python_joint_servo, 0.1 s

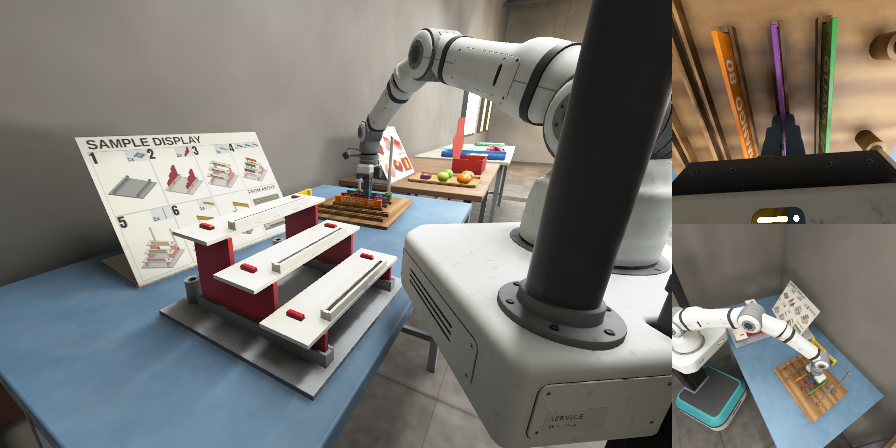R joints -12 66 57 0 57 -47, 759 148 839, 0 1 -100, 86 -52 0, 4. Torso joints 535. Base. Camera -280 360 1100, 94 -9 -32, -9 -100 1
arm.servo_j([-0.207, 1.155, 0.988, 0.007, 0.993, -0.824])
arm.gripper.move(0.004)
torso.move(0.535)
base.move(0.000, 0.000, 0.000)

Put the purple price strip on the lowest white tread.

arm.servo_j([-0.207, 1.140, 0.992, 0.008, 1.005, -0.824])
arm.gripper.move(0.000)
